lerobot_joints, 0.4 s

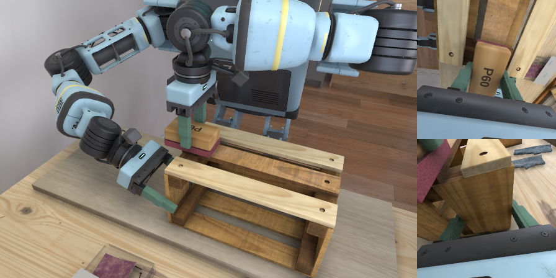R joints 100 41 -82 97 128 -34 -63, 537 -19 84, 7 92 -38, 100 -7 0, 83. L joints 138 11 -92 90 105 -91 -14, 485 -14 197, 1 -1 -100, 100 -7 1, 52. Torso joints 319. Base. Camera 945 180 538, -77 -27 -58, -34 94 2
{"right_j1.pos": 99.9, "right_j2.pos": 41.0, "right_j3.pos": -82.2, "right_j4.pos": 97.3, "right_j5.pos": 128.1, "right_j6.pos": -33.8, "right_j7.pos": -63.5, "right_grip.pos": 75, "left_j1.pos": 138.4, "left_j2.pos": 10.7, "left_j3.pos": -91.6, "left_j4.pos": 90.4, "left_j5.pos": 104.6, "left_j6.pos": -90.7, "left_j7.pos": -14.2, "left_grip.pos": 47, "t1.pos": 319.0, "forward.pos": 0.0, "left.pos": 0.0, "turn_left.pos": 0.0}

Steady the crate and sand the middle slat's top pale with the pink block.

{"right_j1.pos": 99.9, "right_j2.pos": 40.8, "right_j3.pos": -82.2, "right_j4.pos": 97.1, "right_j5.pos": 128.3, "right_j6.pos": -33.9, "right_j7.pos": -63.5, "right_grip.pos": 66, "left_j1.pos": 137.2, "left_j2.pos": 17.6, "left_j3.pos": -92.3, "left_j4.pos": 95.7, "left_j5.pos": 103.9, "left_j6.pos": -90.3, "left_j7.pos": -16.2, "left_grip.pos": 38, "t1.pos": 319.0, "forward.pos": -0.1, "left.pos": -0.2, "turn_left.pos": 0.0}
